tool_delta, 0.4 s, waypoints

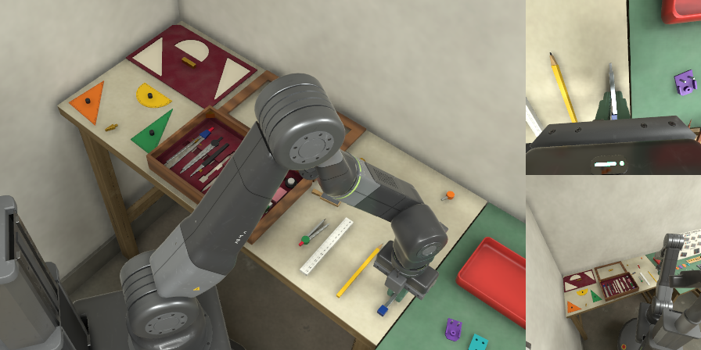R 276 1133 570, -1 100 0, 75 0 -66, 9. Base. Camera 1148, 0 79 61, 100 0 0

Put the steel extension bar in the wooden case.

R500493488500500500491 B500500500
